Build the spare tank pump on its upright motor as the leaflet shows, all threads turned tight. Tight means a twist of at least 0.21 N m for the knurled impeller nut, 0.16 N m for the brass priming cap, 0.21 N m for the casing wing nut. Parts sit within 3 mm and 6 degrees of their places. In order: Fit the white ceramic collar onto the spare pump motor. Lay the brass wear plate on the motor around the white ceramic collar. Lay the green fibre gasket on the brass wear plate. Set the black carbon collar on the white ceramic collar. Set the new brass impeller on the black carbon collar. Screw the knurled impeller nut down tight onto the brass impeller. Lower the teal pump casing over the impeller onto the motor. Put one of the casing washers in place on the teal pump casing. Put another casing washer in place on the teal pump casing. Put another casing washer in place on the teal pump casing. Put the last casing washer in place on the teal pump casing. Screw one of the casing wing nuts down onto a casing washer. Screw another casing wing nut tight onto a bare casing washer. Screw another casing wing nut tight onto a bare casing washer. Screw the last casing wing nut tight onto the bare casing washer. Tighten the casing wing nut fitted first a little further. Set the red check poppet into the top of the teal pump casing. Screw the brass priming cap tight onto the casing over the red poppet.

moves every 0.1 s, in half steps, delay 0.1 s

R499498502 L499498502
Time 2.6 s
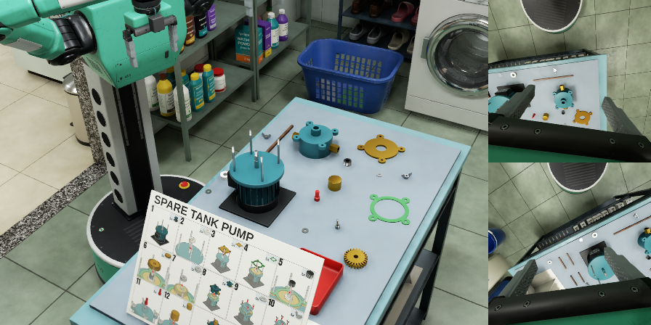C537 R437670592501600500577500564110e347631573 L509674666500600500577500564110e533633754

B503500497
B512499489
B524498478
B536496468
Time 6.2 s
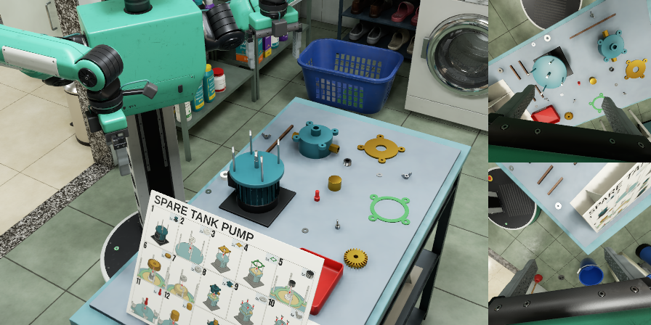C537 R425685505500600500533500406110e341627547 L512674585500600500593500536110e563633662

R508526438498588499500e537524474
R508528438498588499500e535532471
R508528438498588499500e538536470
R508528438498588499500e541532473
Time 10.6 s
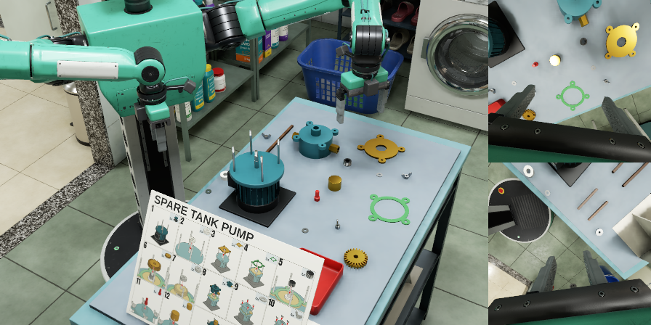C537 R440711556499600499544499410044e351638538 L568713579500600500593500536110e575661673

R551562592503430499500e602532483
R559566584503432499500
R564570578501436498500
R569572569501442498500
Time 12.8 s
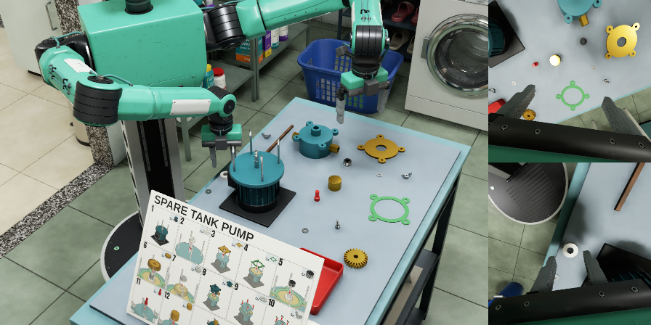C537 R476760593501600500600499498044e410668539 L568713579500600500593500536110e575661672

hold
hold
R498516499
R498534499
R499542502
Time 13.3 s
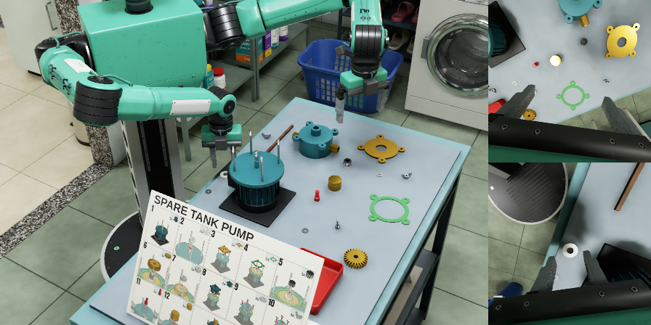C537 R476761593501600500600499498044e410668539 L567712579500600500593500536110e575661672

R499540502
R497534501
R497524501
R497514501
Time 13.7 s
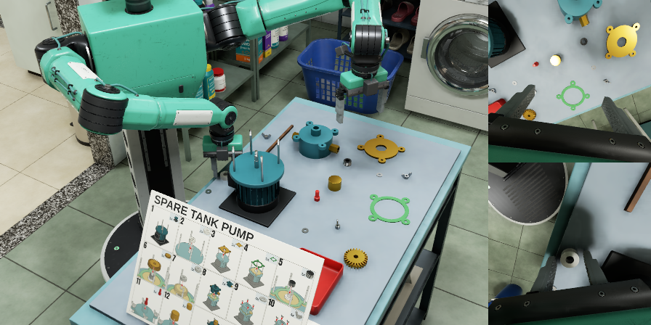C537 R476770593500600500600500498044e412674539 L567712579500600500593500536110e575661672

hold
R497506501500500500476
hold
hold
hold
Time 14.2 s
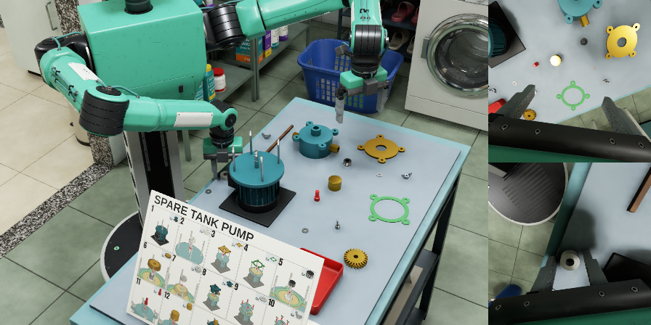C537 R476771593500600500600500498044e413675539 L567712579500600500593500536110e575661672

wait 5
R497506501500500500490
hold
hold
R497476501
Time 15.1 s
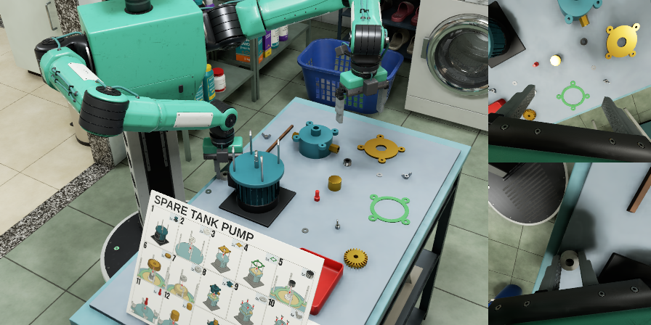C537 R476771593500600500600500498028e413675539 L567712579500600500593500536110e575661672

R498444499e489462500
R499408497
R499386497
R502374496
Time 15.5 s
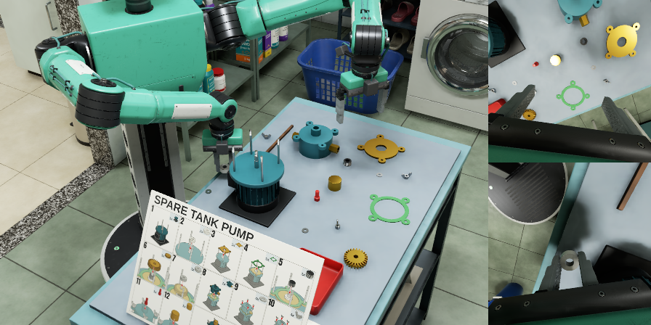C537 R476764592500600500600500498028e410668539 L567712579500600500593500536110e575661672

R506372491
R512374487
R516376481e477444510
R522380472e482450512
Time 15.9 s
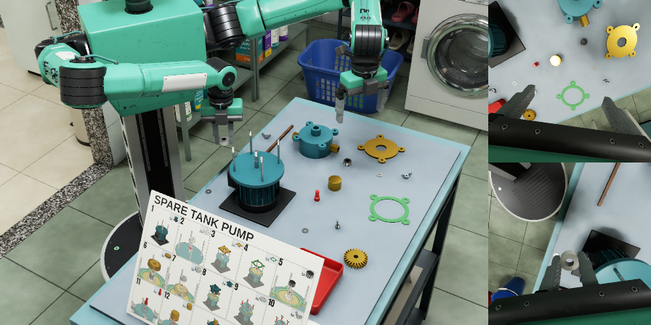C537 R478734591501600500600499498028e404655540 L567712579500600500593500536110e575661672

R528386462e488460513
R541406447e500476511
R552434435
R560482427
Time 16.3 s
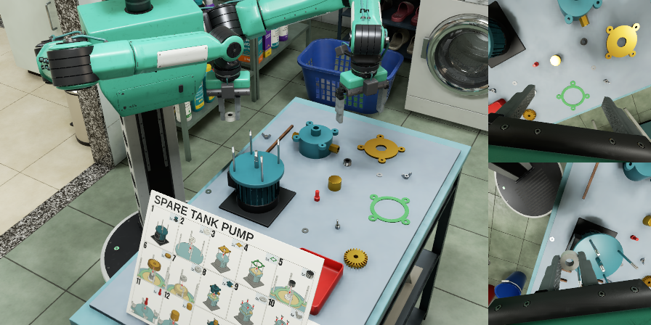C537 R484711583500600500600500498028e401646542 L567712579500600500593500536110e575660672

R562524426
R550560440
R532574459
R514566482
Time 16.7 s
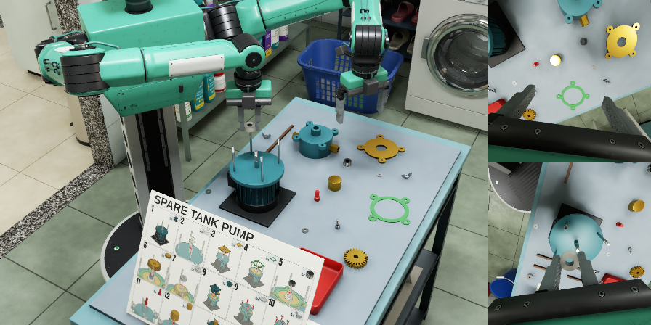C537 R497713568500600501600500498028e407652542 L567712579500600500593500536110e575660672

R502544494
R497522501
hold
hold
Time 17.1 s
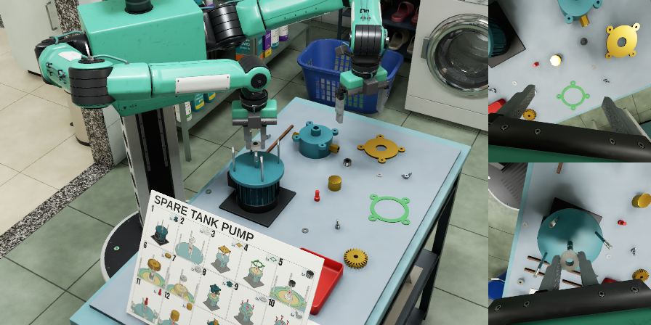C537 R499724565500600500600500498028e409658541 L567712579500600500593500536110e575660672

hold
R499500502
R499504502
R498512504
R497520503
